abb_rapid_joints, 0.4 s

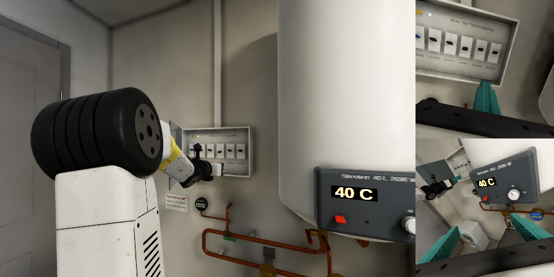R joints 18 -40 -30 126 46 82 98, 293 -233 1334, 69 64 -32, 62 -76 -19, 110. L joints 15 -4 -1 114 124 26 41, 678 280 1373, 99 -9 -6, -10 -100 -2, 0. Camera -56 34 1477, 92 39 2, 39 -92 0
T_ROB_R: MoveAbsJ [17.5,-39.9,-30.2,125.8,46.0,82.4,97.6], vmax, fine, tool0;
T_ROB_R: g_MoveTo 110.0;
T_ROB_L: MoveAbsJ [15.2,-4.0,-1.4,113.6,123.9,26.0,41.3], vmax, fine, tool0;
T_ROB_L: g_MoveTo 0.0;

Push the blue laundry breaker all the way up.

T_ROB_R: MoveAbsJ [17.5,-40.0,-30.3,125.8,46.0,82.5,97.6], vmax, fine, tool0;
T_ROB_L: MoveAbsJ [14.9,5.2,-0.9,102.9,148.6,23.1,20.4], vmax, fine, tool0;
T_ROB_L: g_MoveTo 0.2;
